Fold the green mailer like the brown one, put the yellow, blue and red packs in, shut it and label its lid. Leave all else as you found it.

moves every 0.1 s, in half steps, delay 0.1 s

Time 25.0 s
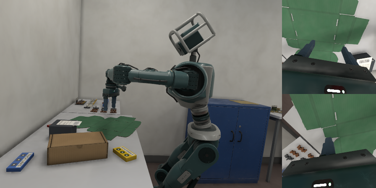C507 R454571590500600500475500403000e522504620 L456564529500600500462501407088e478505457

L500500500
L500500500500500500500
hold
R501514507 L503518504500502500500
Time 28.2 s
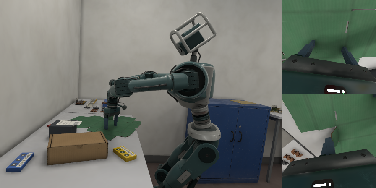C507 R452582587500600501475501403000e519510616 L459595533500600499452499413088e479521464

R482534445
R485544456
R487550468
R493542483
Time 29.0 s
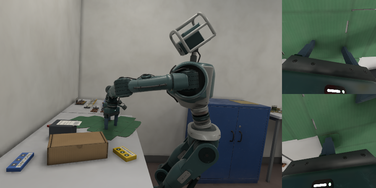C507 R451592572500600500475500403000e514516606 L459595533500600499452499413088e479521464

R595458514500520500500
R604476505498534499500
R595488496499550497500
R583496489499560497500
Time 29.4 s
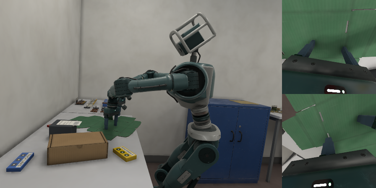C507 R469583575499600500462500408000e523508622 L459595533500600499452499413088e479521464

R575500486499564497500
R575500483498566499500
R573502482498568499500
R569502477499568497500e514498512
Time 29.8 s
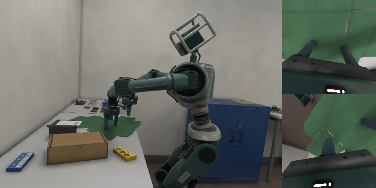C507 R487581572499600500425499434000e530506629 L459595533500600499452499413088e479521464

R559504470499566497500e503498504
R548504464498566499500e494502494
R545504458498568499500
R541504456499566497500
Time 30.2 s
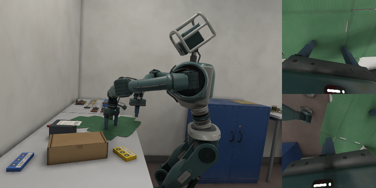C507 R501582565499600500403499477000e531506631 L459595533500600499452499413088e479521464

R539504457499564497500
R530504468498550499500
R515504485498528499500
R502502496
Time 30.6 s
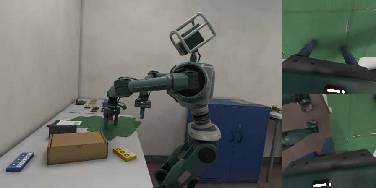C507 R509582557499600500402499521000e527509627 L459595533500600499452499413088e479521464

hold
hold
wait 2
R495504502
hold
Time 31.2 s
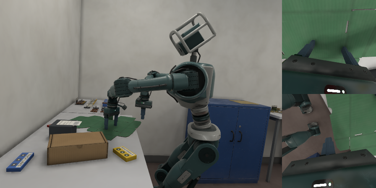C507 R510582556500600500403500525000e527509627 L459595533500600499452499413088e479521464

R495504502
hold
hold
R496526495
R495548493
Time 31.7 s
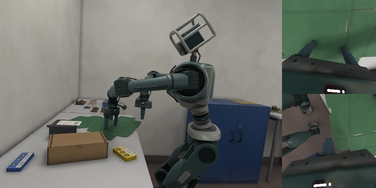C507 R510582556500600500403500525000e527509627 L459595533500600499452499413088e479521464

R494556490
R493550492500502500500
R493540496
R493528501
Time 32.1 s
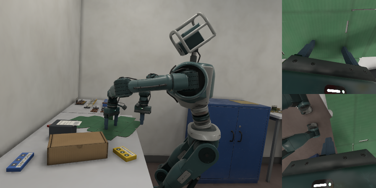C507 R509592554500600500403500525000e525515624 L459595533500600499452499413088e479521464

R489514503e497500496
R484506505
R479502505
R481500506
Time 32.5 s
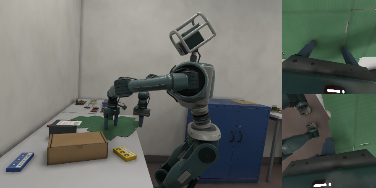C507 R507596555500600500403500526000e525516623 L459595533500600499452499413088e479521464

R479498505
R483492502
R484484501
R487478500
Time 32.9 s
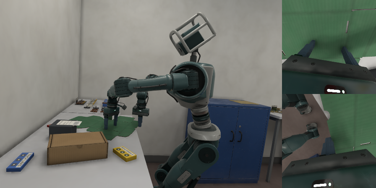C507 R506595556501600500403501526000e525516623 L458594533499600499452499412088e479521464

R484476501
R484476501
R481476501
R484478501
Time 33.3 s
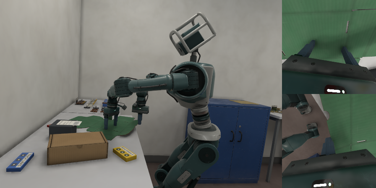C507 R505591556501600500403501526000e525514624 L458595533499600499452499412088e479521464

R495492497
R510510494
R515526492
R509532496
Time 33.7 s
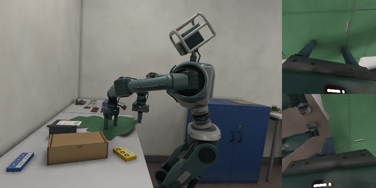C507 R506590555500600500403500526000e525513624 L458595533499600499452499412088e479521464

R495524502
R482506504
R479482505
R479462505
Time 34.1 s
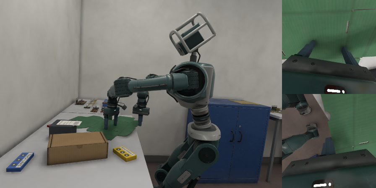C507 R506594555500600500403500526000e525516624 L458595533499600499452499412088e479521464

R473454508
R468458510
R458462512502500505500e499472502
R451472512502500513500e498474499
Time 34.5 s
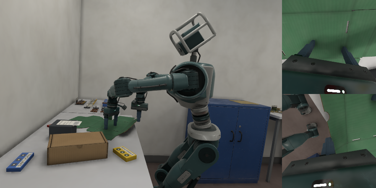C507 R503585556501600500403501525000e525511625 L458595533499600500452499412088e479521464

R440488516506502523500e498480499
R432504518509502534500
R433518519511502535500
R439520517508500532500
